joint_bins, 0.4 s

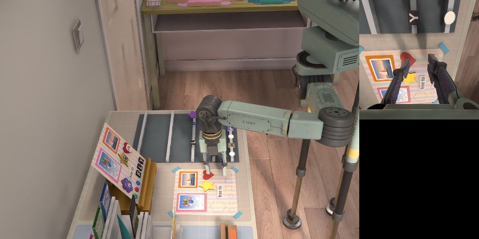R joints -71 102 86 112 75 93 72, 648 115 29, -7 3 -100, -92 39 8, 41. Torso joints 558. Base. Camera 1050 1100 1031, -22 -77 -60, -95 32 -6

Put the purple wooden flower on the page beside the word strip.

135 134 113 144 121 124 116 121 128 128 128 128
